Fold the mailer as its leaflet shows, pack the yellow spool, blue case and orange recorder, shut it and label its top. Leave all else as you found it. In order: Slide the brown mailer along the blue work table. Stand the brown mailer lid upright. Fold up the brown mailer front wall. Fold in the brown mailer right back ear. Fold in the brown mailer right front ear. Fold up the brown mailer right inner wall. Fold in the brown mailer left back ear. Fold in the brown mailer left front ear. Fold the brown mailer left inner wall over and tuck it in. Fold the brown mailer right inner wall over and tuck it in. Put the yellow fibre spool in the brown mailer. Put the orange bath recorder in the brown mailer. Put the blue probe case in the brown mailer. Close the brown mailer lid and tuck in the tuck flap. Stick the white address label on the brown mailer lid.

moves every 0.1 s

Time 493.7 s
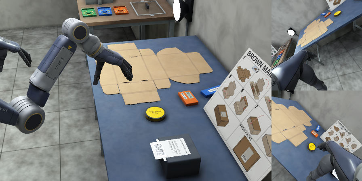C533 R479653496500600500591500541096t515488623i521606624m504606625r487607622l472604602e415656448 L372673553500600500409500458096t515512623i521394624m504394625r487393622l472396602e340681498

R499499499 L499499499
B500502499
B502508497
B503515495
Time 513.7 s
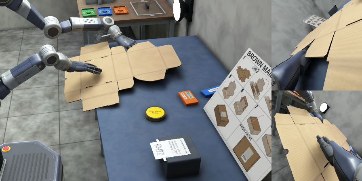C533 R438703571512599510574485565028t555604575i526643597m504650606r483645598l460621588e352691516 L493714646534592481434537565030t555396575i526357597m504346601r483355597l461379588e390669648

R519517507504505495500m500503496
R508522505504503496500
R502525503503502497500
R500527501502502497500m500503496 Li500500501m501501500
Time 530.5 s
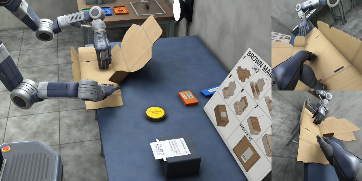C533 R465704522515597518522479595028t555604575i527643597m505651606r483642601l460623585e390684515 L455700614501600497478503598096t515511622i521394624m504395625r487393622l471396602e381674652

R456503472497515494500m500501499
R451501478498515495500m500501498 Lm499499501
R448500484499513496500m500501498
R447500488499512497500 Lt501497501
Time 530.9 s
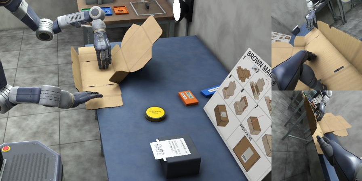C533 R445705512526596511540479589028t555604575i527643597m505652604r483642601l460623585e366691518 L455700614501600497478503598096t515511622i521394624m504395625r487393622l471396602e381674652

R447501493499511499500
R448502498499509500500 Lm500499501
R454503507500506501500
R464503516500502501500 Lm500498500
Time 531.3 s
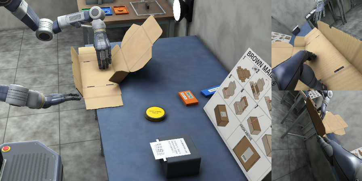C533 R423705511529596506552479583029t555604575i527643597m505653602r483642601l460623585e340689524 L455700614501600497478503598096t515511622i521394624m504395626r487393622l471396602e381674652

R483503524500497500500
R502503527500493500500 Lm499497500
R518503520500493501500
R529502510500494501500 Lt502498500
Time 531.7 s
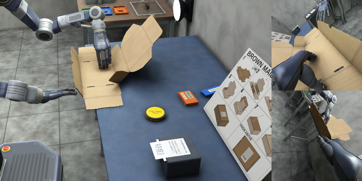C533 R422706521528596508546479586029t555604575i527643597m505653602r483642601l460623585e335687523 L455700614501600498478503598096t515510623i521394624m504394625r487393622l471396602e381674652

R534498504500492500500
R535495502500489500500
R535494505500488500500r499504495
R534494509500487500500m499501499r499503495
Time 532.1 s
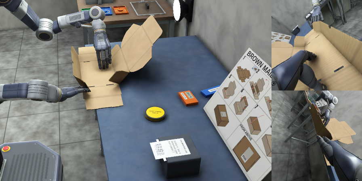C533 R436705523526596512533479592029t555604575i527643597m506653603r483642601l460623585e355691519 L455700614501600498479503598096t515511622i521394624m504394625r487393622l471396602e381674652

R531494515500486500500m498501499
R528495519500485500500r500500499 Lm500497501
R523496525500484500500m498501499
R518497529500483500500m498501499r500500499 Lt502498501
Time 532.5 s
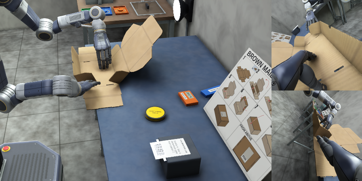C533 R449703531523596518511479597029t555604575i527643597m505653602r483641603l460623585e373690517 L455700614501600497479503598096t515510622i521394624m505394625r487393622l471396602e381674652

R511498530500483499500r500504495 Lm499497500
R505498528501485499500
R501499517501490500500i500500501m501500500
R500500506 Lm498496500
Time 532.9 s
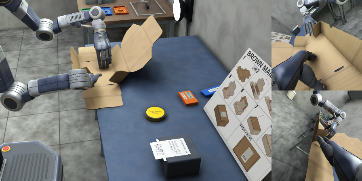C533 R451702542518596523489479597029t555604575i527643598m503654602r483641602l460623585e381688518 L455700614501600497478503598096t515511622i521394624m505395625r487393622l471396602e381674652

Ri500501499
Lm498495500
hold
hold
Ri500501499
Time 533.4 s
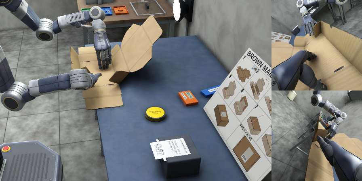C533 R451702542518596523489479597029t555604575i526643597m504654602r483641602l460623585e381688518 L455700614501600497479503598096t515511623i521394624m504393625r487393622l471396602e381674652

R499500494500503500500 Lm499497500
R499502479500510500500i501501499
R499504464500517500500
R499507455501519500500i501500499 Lm499498500
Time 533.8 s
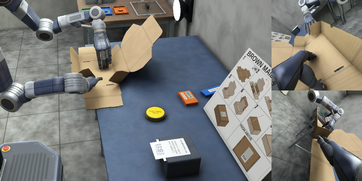C533 R451703534521596520503478598030t555604575i527644596m504654602r483641602l460623585e377689517 L455700614501600498479503598096t515510623i521394624m504392625r487393622l471396602e381674652

R495509454501518500500i500499500
R483510461502517500500i500499501 Lm500498500
R469509469504517500500
R458509475504516499500 Lm500499500
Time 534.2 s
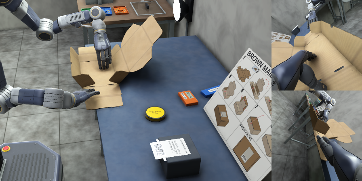C533 R444707516526595518529474592030t555604575i527643597m504654602r483642602l460623585e366691517 L455700614501600498479503598096t516511623i521394624m504393625r487393622l471396602e381674652

R453508479505516499500
R451508481505516500500
R458507484504513500500 Lm500499501
R477505492502507500500
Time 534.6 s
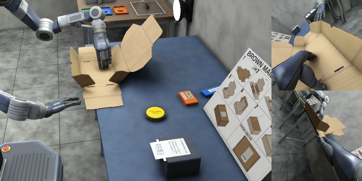C533 R425710508532593518548468581029t555604575i527643597m504654602r483642602l460623585e345690524 L455700614501600498478502598096t515511623i521394624m504393625r487393622l471396602e381674652

Lm500500501
hold
R501500500 Lm500500501
hold
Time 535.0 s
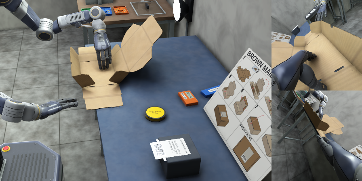C533 R423711507532593518550467580029t555604575i527643597m504654602r483642602l460623585e344689524 L455700614501600498478503598096t516511623i521394624m504393625r487393622l471396602e381674652

hold
Lt501497501m500501501
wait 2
R500521502501501500500
R501539504501502500500
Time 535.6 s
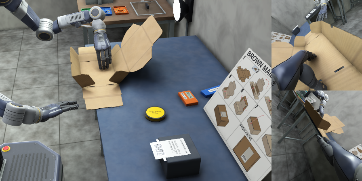C533 R423717508532593519551467580029t555604575i527643597m504654602r483642602l460623585e343689525 L455700614501600497478503598096t515511623i521394624m504393625r487393622l471396602e381674652

R508535505501502500500
R516520505
R522507506 Lm500501501
R523498505
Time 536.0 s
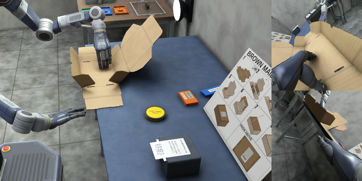C533 R431724510532593519551466579029t555604575i527643597m504654602r483642602l460623585e344689524 L455700614501600497478503598096t515511623i521394624m504393625r487393622l471396602e381674652

R516488504500500499500
R507479502
R501473503
R499469503
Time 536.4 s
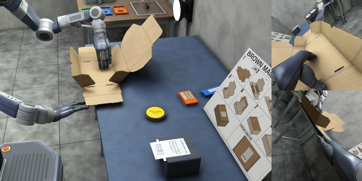C533 R434715511533593519551466579029t555604575i527643597m504653603r483642602l460623585e347690522 L455700614501600497478503598096t515511623i521394624m504393625r487393622l471396602e381674652

R502463501499499501500 Lm500502501
R507457500498497502500
R509454506499493502500
R510456515500490502500m499502497
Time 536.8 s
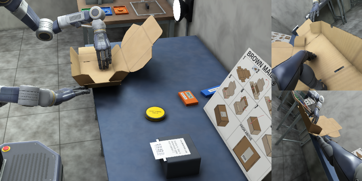C533 R436697513529594519546469583028t555604575i527643597m504652604r483642602l460623585e357691520 L455700614501600497478503598096t516511623i521394624m504393625r487393622l471396602e381674652

R510462525501487503500
R511469533501484503500
R514477537501482502500
R517485538501482502500i498500500m501502497
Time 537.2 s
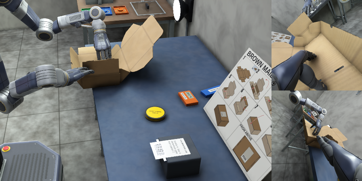C533 R441684527520595526526470592028t555604575i530643597m503652603r483642602l460623585e373690516 L455700614502600497478503598096t516510623i521394624m503393625r487393622l471396602e381674652

R519496540501484502500i497501499
R520506540501486502500i496501499m501502498 Lt500498500m502503501
R520520537501488501500i496501499m501502499 Lt499498500
R520530533501489500500m500502499
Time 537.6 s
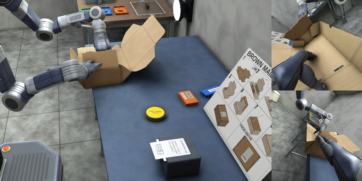C533 R450689544512595531506469595031t555604575i526644596m505656599r483642602l460623585e382687517 L455700614502600498478503597096t517510623i521394624m502393625r487393622l471396602e381674652

R517533524500490499500i500500501m500499501 Lt498498500
R514530515499492499500i501499501m499497503 Lm503504500
R509520507498496500500i501498502 Lm504504501
Rm499494507r499502497
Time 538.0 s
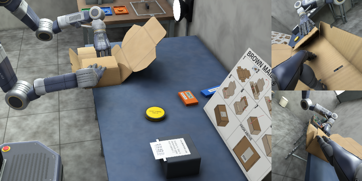C533 R454698550509594534495466594033t555604575i528647592m505657597r484645598l460623585e386686518 L455700614502600498478502597096t516510622i521394624m504393625r487393622l471396602e381674651

Ri499496505m499494508r498501498
R499502498497503501500m498494508r497501498 Lt499497501
R490486490497507501500i499495506m498494508
R482470479497512501500i499495506m498494508r497501497
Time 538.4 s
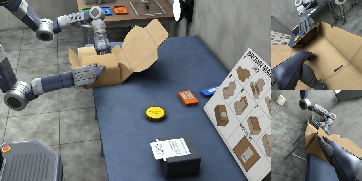C533 R452694547511594533501467594030t555604575i526644596m503654601r482643600l460623585e384687518 L455700614501600498478503597096t516511623i521394624m505394625r487393622l471396602e381674652

R477467468497514501500i500495506r500500499
R475473461498515500500i500500501m501495505r501500500 Lt498497500
R476486458499517499500i500502498m502498501r501500500
R477497457498517499500i500501499r500503496 Lm500503501
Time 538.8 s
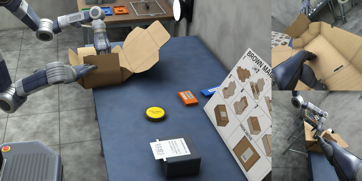C533 R442685530519594528523468592026t555604575i526642599m504648607r483641602l460623585e377689516 L455700614501600498478503597096t516510622i521394624m505393625r487393622l471396602e381674652

R473503461498516499500i501503497m501505495r500504495 Lt498497501
R468504468497513498500m500505495 Lt498497501m500504502
R470501480497508499500i500503496
R476498490497504500500i500499501
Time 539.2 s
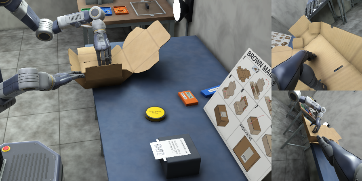C533 R430685518526594521538471588030t555604575i527645595m504653602r483642601l460623585e365691517 L455700614501600497478503597096t515511623i521394624m504394626r487393622l471396602e381674652

R479498494497502500500
R482497507497501500500
R487496527497499502500 Lm500503501
R492496543497498504500 Lt498497500
